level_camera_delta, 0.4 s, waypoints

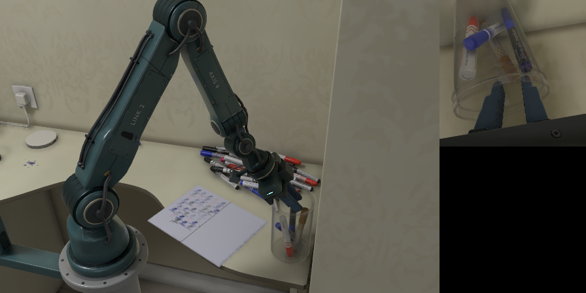R 155 730 843, 60 80 4, 9 -12 99, 23. Camera 880, -2 56 83, 100 3 0

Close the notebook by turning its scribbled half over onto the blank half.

R477464504503505499500
